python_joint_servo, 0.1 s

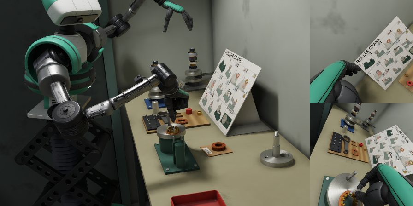R joints 45 56 -28 105 94 -81 -44, 473 -212 141, 0 4 -100, 24 97 4, 0, tips 15 39 124, 17 56 125, 7 44 63, -10 43 56, -22 42 51. L joints 105 71 -60 112 82 -94 38, 480 294 384, 0 -1 -100, -100 1 0, 96, tips 15 12 123, 21 -106 124, 4 -106 125, -13 -107 122, -28 -104 102. Torso joints 228. Base. Camera 581 -1564 660, -12 94 -32, 99 10 -8
right.servo_j([0.777, 0.978, -0.489, 1.832, 1.646, -1.412, -0.770])
right.gripper.move(0.000)
right.move_thumb(0.015, 0.039, 0.124)
right.move_index(0.017, 0.056, 0.125)
right.move_middle(0.007, 0.044, 0.063)
right.move_ring(-0.010, 0.043, 0.056)
right.move_little(-0.022, 0.042, 0.051)
left.servo_j([1.833, 1.240, -1.042, 1.949, 1.434, -1.643, 0.657])
left.gripper.move(0.096)
left.move_thumb(0.015, 0.012, 0.123)
left.move_index(0.021, -0.106, 0.124)
left.move_middle(0.004, -0.106, 0.125)
left.move_ring(-0.013, -0.107, 0.122)
left.move_little(-0.028, -0.104, 0.102)
torso.move(0.228)
base.move(0.000, 0.000, 0.000)

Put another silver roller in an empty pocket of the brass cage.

right.servo_j([0.769, 0.979, -0.491, 1.833, 1.637, -1.403, -0.774])
right.move_thumb(0.016, 0.046, 0.122)
right.move_index(0.018, 0.048, 0.123)
right.move_ring(-0.011, 0.043, 0.056)
right.move_little(-0.021, 0.042, 0.051)
